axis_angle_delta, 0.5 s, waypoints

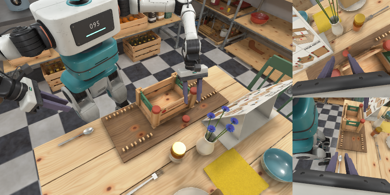R 249 -272 240, 15 55 -82, 96 -27 0, 27. L 582 192 150, 35 -17 -92, -58 -81 -7, 54. Base. Camera 774 -357 801, -43 47 -77, 73 68 1

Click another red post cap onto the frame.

right position: 0.0 0.0 0.0
left position: 1.3 -3.0 -7.8; rotation: 0.25 0.49 -0.83 23.4
base: 0.0 0.0 0.0
